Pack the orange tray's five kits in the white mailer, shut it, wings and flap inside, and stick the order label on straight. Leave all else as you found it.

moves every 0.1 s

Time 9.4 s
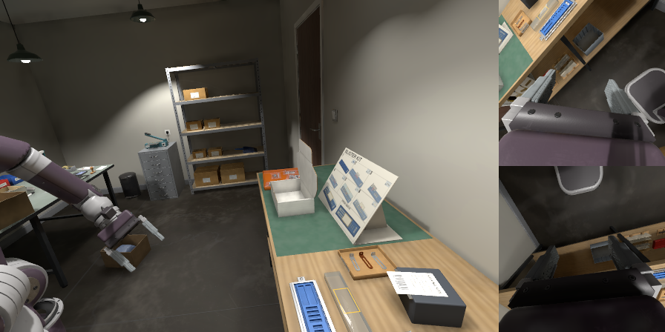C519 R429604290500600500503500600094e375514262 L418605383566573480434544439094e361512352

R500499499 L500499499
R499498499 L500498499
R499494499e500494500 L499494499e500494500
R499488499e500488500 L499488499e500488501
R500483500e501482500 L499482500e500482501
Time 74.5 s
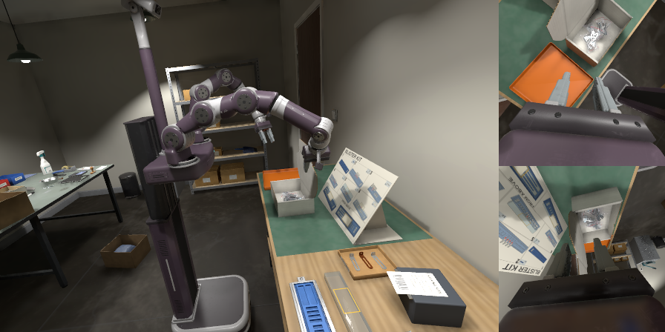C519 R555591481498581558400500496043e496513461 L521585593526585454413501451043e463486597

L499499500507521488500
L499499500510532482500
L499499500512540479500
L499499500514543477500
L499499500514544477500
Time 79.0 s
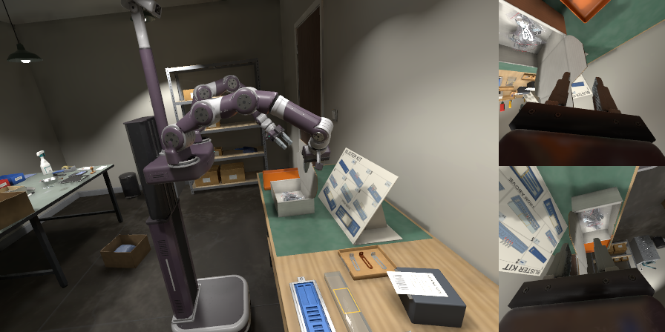C519 R555591481498581558400500496043e496513461 L548590582559570459576471559043e472496592

L502500495501518508500
L502500496501518508500
L502500497501518509500
L502500497501517509500
L503500498501517509500
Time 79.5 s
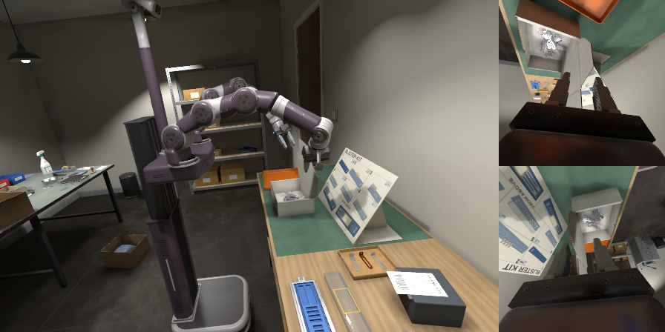C519 R555591481498581558400500496043e496513461 L550591580532578446594484531043e481500595

L503499498500517510500
L503498498500516510500
L503498499500515509500
L503499499500511507500
L501499499500507504500
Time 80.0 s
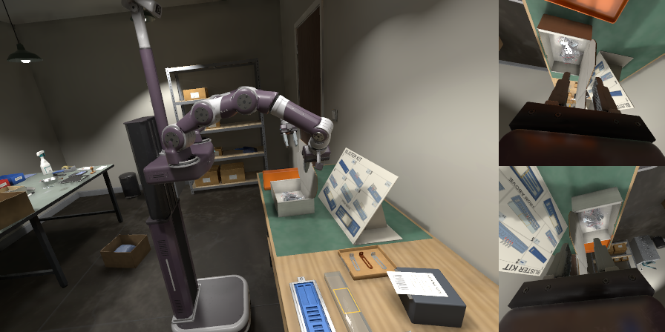C519 R555591481498581558400500496043e496513461 L552590579504581441600499506043e490512596

L499499499500504502500
hold
hold
hold
B501500500
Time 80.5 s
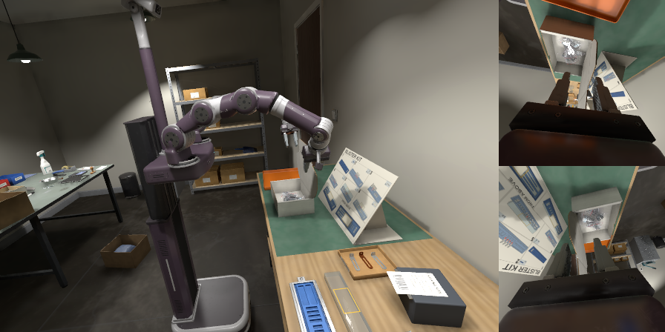C519 R555591481498581558400500496043e496513461 L552590579502581441600500503043e491514596

B507502500
B515504501
B519504502
B514503501
hold
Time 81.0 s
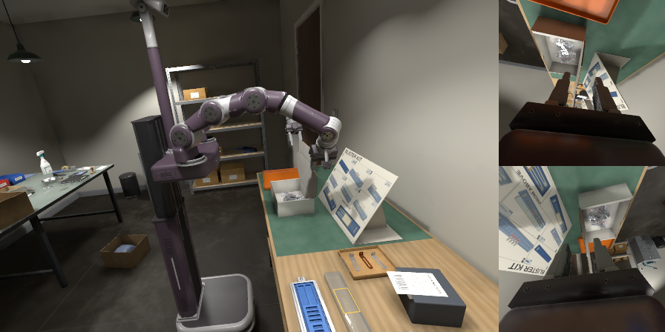C519 R563592483497581558400499496043e502514463 L560592582501581441600501504043e497514598

hold
hold
hold
hold
hold
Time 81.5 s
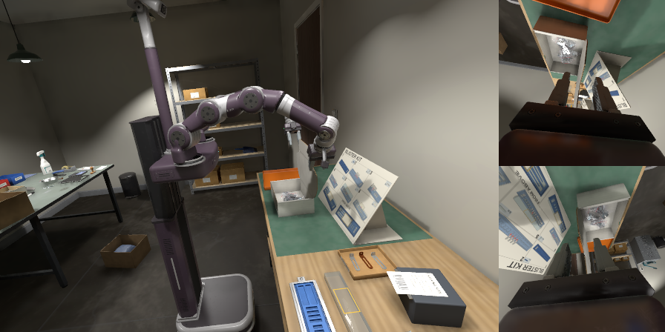C519 R561591483498581558400500496043e502513463 L558590581502581441600500504043e497514598

hold
hold
hold
hold
R498503506500499500496 L497505495500500500496
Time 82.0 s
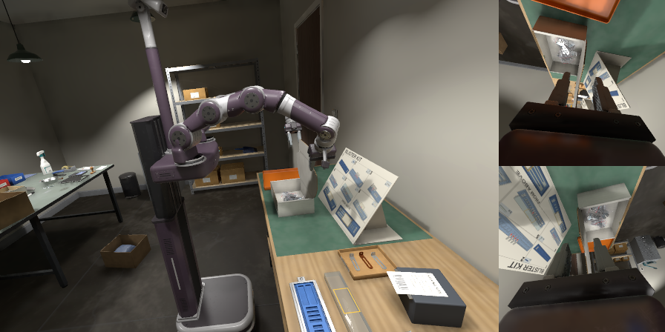C519 R561590483498581558400500496043e502513463 L558590581502581441600500504043e497514598

R499510513500498500500 L497514490
R498519519 L498522484
R497524521501499500500 L498526481
R497522518 L498523482
R498517513 L498517486
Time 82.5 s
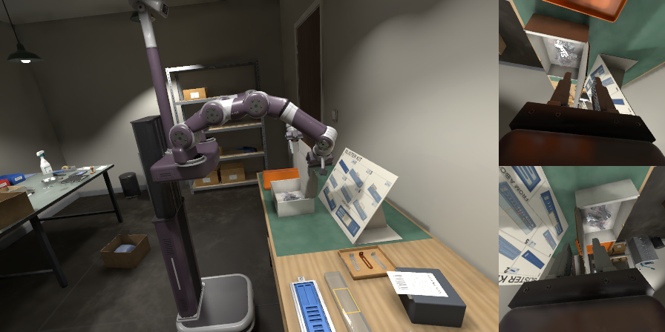C519 R561601492496581559400500494039e504518467 L558602573502581441600500504039e499518594

R498508507 L499508492
R498503503 L499503497
hold
hold
R499499500500500500460 L499499500500500500460
hold
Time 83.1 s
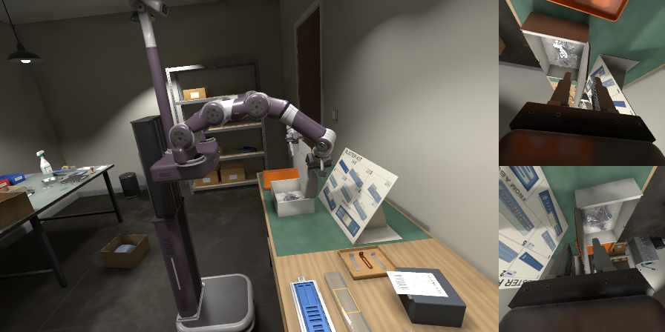C519 R561603494496581559400500494039e505519468 L558604572502581441600500504039e500519593

hold
R498499500
hold
hold
hold
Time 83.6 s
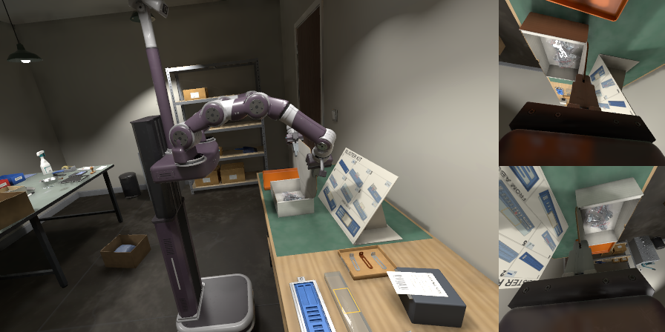C519 R561603494496581559400500494002e505519468 L558604572502581441600500504002e500519593

R497499500500503500500 L497499500500497500500
R496499500500506500500 L496499500500494500500
R495499500500511500500 L495499499500489500500
R494499501500515500500 L494498498500485500500
R493499501500518500500 L493498498500483500500
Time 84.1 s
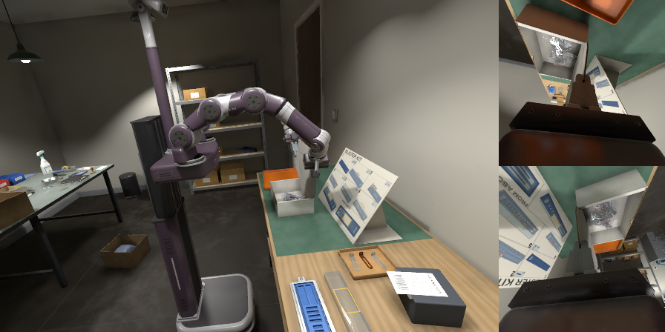C519 R560603494506581559400500509002e502513468 L557604572511581442598500519002e497514593

R493499501500519500500 L493499497500482499500
R493499502500519500500 L493499497499481499500
R492499502500519499500 L492498497499481499500
R492499503500519499500 L492498496500482499500
R492499503500519499500 L493499496500482498500
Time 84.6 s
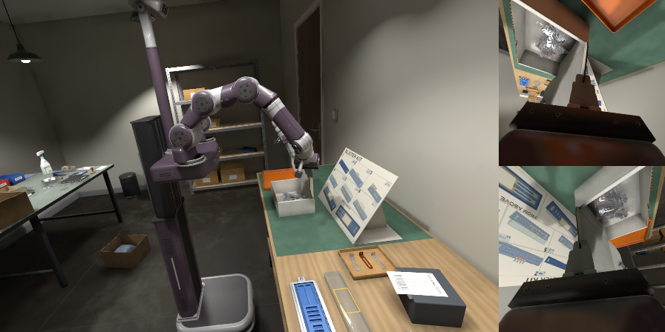C519 R557603494527580554409502542002e496504469 L553604571531580449587498550002e491504591

R491500503500518499500 L492499495499482498500
R491500503501518498500 L492499495499482498500
R491500504501518498500 L492499495499482497500
R491500504501518498500 L492500495499481497500
R491501504501518498500 L492500495499481497500
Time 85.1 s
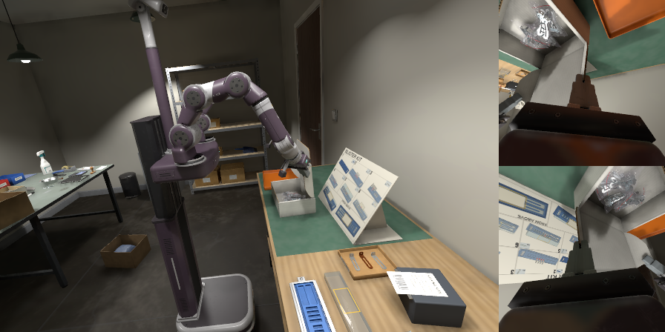C519 R553603496547578542429504570002e488499474 L550604569550578462565496576002e484500585

R491501504501518497500 L492500495499482496500
R491501504502518497500 L493500495498482496500
R491501504502518497500 L493500496498482496500
R492501505503518497500 L493500496498482495500
R492501505503519496500 L493500495497481495500
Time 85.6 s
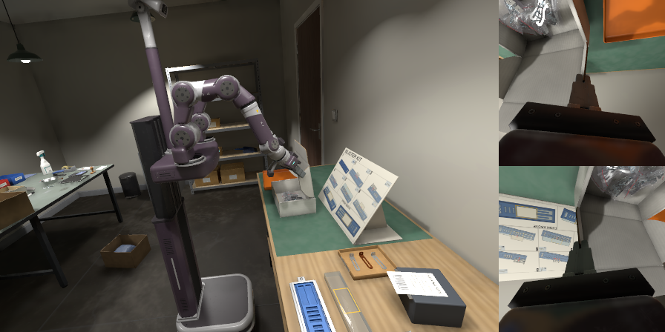C519 R549604498563573527456506589002e478501481 L546605566565573479537494593002e474502577

R492502504504518496500 L493501495497481495500
R492502504504518496500e493505506 L493501495496482495500e483511485
R493502504504518495500 L494502495496482494500e491508486
R493503504505519494500 L494502495496482494500e500505484
R492504504506518493500 L493503496495482492500
